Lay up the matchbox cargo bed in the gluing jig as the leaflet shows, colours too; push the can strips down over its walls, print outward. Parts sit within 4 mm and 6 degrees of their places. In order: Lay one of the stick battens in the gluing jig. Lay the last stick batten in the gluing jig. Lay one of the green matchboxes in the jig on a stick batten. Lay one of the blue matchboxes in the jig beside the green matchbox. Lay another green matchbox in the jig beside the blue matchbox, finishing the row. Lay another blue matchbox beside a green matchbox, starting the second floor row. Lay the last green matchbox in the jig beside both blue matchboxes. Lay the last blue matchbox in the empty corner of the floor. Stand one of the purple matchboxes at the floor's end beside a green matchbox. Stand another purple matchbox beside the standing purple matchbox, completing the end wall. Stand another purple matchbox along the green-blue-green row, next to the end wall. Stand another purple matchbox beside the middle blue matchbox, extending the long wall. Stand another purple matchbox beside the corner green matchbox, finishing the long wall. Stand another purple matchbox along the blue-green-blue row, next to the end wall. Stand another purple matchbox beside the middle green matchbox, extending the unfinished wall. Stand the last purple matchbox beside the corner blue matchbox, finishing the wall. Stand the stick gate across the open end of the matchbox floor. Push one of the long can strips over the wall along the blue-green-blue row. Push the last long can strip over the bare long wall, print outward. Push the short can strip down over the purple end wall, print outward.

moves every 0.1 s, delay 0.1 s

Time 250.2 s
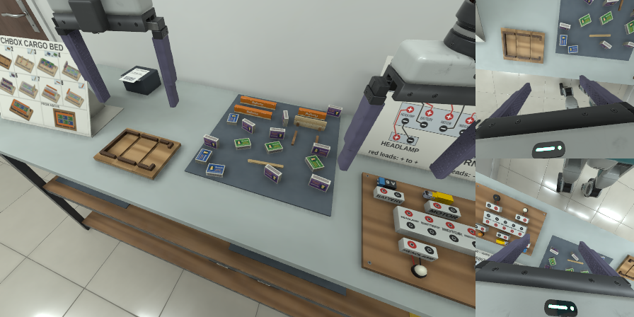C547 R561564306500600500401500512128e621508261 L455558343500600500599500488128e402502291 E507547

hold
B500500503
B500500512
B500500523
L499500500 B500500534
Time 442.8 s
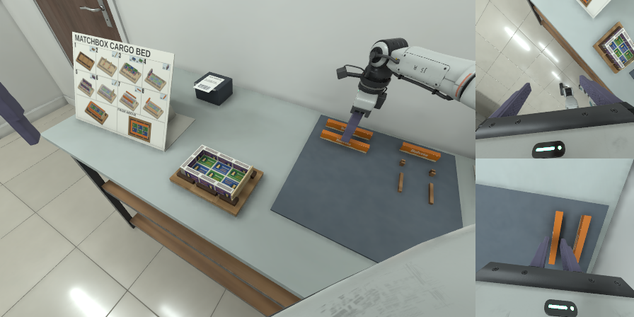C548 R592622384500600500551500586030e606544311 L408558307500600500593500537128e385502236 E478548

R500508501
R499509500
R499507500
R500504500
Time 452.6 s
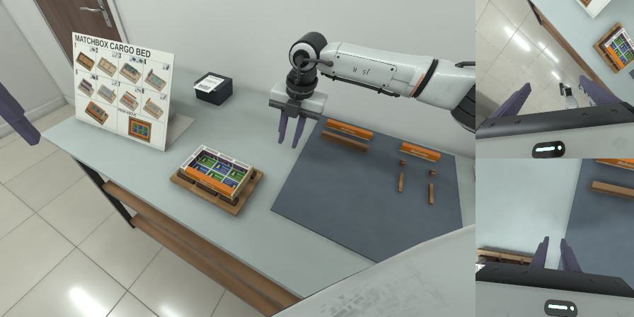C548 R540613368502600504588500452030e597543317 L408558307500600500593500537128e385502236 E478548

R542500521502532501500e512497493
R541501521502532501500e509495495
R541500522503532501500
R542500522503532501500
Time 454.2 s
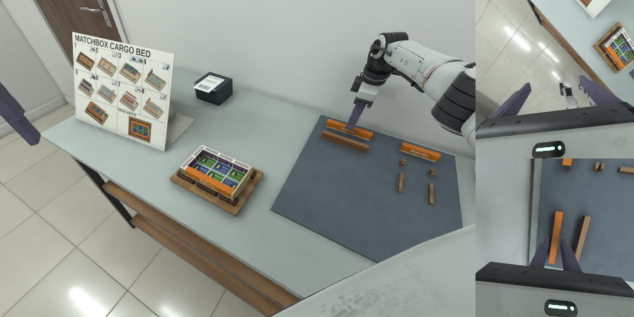C548 R601621400505600509449510414030e591546319 L408558307500600500593500537128e385502236 E478548

hold
hold
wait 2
R500505500
R500509500
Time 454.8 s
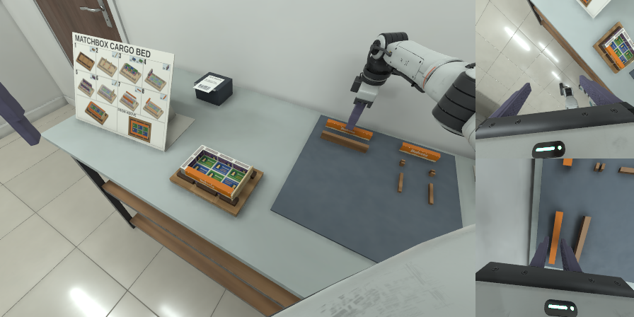C548 R601621400505599509450510414030e592546319 L408558307500600500593500537128e385502236 E478548

R499510501
R499509501
R500505500
hold
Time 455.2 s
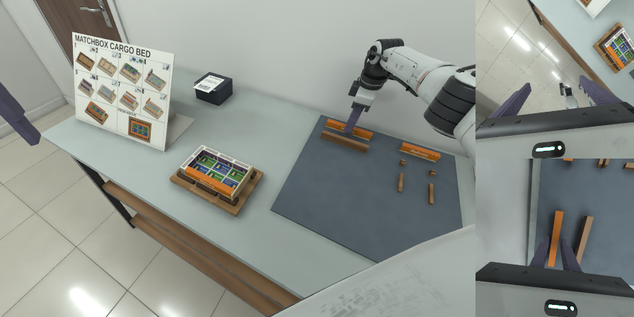C548 R601625400505599509450510414030e589547320 L408558307500600500593500537128e385502236 E478548

R500500500
R500500500500500500484
hold
hold
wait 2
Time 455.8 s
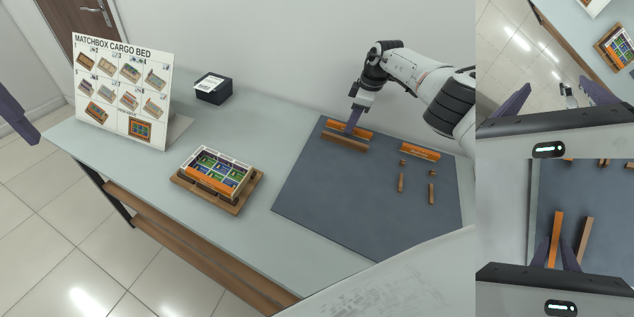C548 R601626400505599509450510414030e589548320 L408558307500600500593500537128e385502236 E478548

hold
hold
hold
R500492500
R500482500
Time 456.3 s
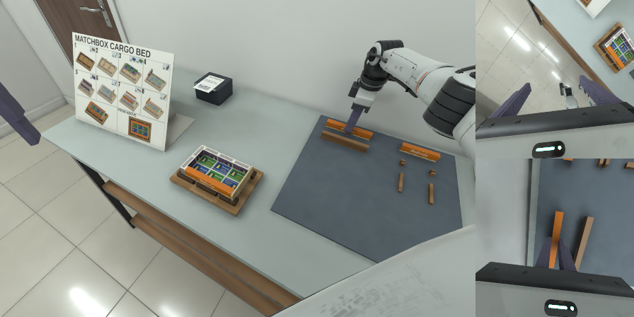C548 R601626400505599509450510414017e589548320 L408558307500600500593500537128e385502236 E478548

R499470499
R496464498500498500500
R486470494499490499500
R475480490498481499500
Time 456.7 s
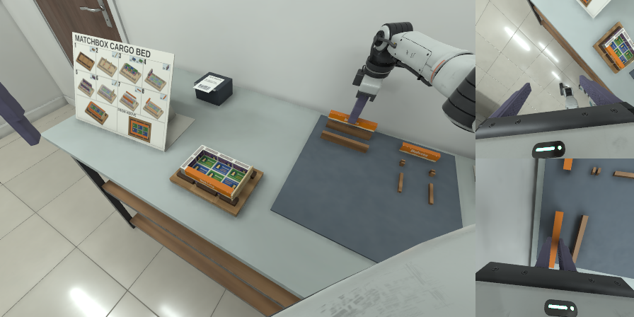C548 R600614400505599509451511414017e594542318 L408558307500600500593500537128e385502236 E478548

R467490487498474498500
R464497486498470498500
R463501485498468498500
R463501485497468498500
